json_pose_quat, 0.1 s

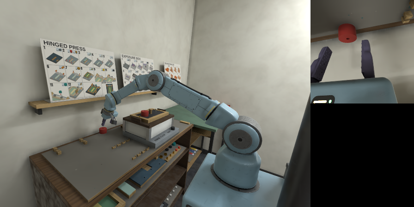R 813 40 910, 41 7 -91, -6 100 4, 59. Base. Camera 66 574 1254, 54 -82 -21, -83 -56 6
{"arm": {"position": [0.813, 0.040, 0.910], "rotation": [0.209, -0.025, 0.977, 0.028], "gripper": 0.059}, "base": [0.000, 0.000, 0.000]}

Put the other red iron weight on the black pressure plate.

{"arm": {"position": [0.840, 0.024, 0.892], "rotation": [0.247, -0.068, 0.967, 0.020]}}
